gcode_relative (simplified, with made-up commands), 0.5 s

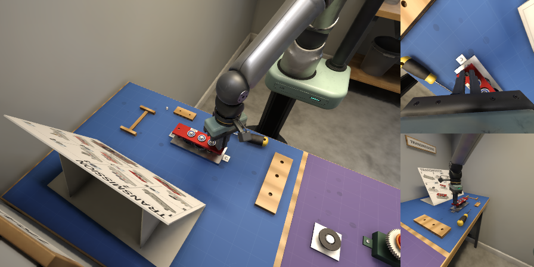R 576 -120 926, 0 1 -100, 83 -56 0, 9. Camera 977 -17 1496, -56 -25 -79, -45 89 5

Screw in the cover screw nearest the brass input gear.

G91 G1 X0.1 Y-0.2 Z0.4 A0.0 B0.2 C5.4 S18.7
